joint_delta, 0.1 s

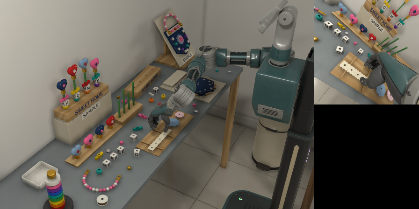R joints 84 -9 -93 90 48 -93 98, 466 241 78, -1 -1 -100, 100 1 -1, 38, tips 15 20 124, 21 74 125, 4 73 125, -12 74 122, -28 77 109. Torso joints 623. Base. Camera -147 1459 1155, 37 -73 -57, -89 -46 0

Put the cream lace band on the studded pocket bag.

R466487496480471478529501t500499500i500500500m500501500r500500500l500500500 T499
